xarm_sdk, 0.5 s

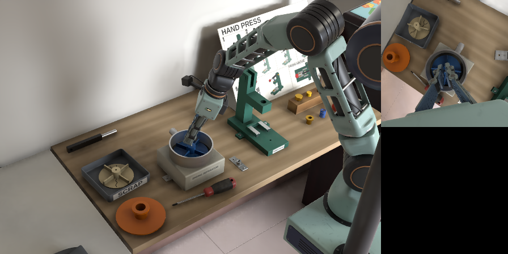R 511 145 904, 25 23 -94, 71 -71 1, 7. Base. Camera -466 935 1949, 61 -49 -63, -61 -79 3
arm.set_servo_cartesian([511.3, 144.6, 904.5, 179.5, -19.8, 45.1])
arm.set_gripper_position(42)
base.move(0.0, 0.0, 0.0)

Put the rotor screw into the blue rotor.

arm.set_servo_cartesian([511.4, 144.4, 899.1, 179.6, -19.8, 45.0])
arm.set_gripper_position(1)
base.move(0.0, -0.2, 0.0)
